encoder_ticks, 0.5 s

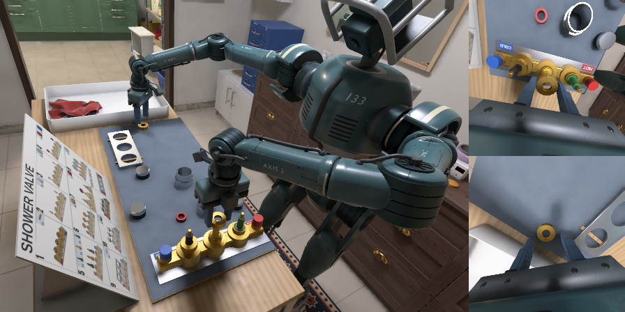R joints 90 72 -106 64 -83 75 -145, 451 -578 62, 1 1 -100, 69 72 1, 54. L joints 101 20 -107 90 101 -78 154, 472 51 132, 0 0 -100, -100 6 0, 41. Torso joints 423. Base. Camera 738 408 649, -50 -63 -59, -83 54 13
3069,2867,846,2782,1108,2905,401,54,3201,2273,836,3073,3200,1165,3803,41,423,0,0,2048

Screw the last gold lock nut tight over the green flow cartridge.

3014,2850,841,2760,1125,2851,392,30,3166,2268,820,3069,3168,1194,3809,30,423,0,0,2048
